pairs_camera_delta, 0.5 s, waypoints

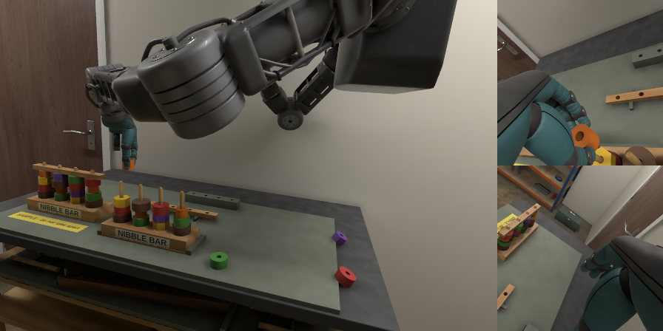R -142 -234 925, -7 97 23, -96 -13 24, 96, tips 15 -12 123, 21 106 124, 4 106 125, -13 107 122. L -316 -10 738, -6 97 23, 25 24 -94, 22, tips 15 -28 124, 24 -64 125, 6 -65 125, -10 -43 55. Base. Camera 400, 7 -97 -23

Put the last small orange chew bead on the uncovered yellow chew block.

R: position x=+0 y=+0 z=+0 rotation rx=-0.1 ry=+0.0 rz=+0.0 | L: position x=-23 y=-2 z=+3 rotation rx=+0.1 ry=-0.1 rz=+0.4 grip=-14 thumb thumb_x=+2 thumb_y=-20 thumb_z=-6 index index_x=-2 index_y=+9 index_z=-3 middle middle_x=+0 middle_y=+10 middle_z=-4 ring ring_x=+0 ring_y=+0 ring_z=+0 | base forward=+0 left=+0 turn_left=+0.0
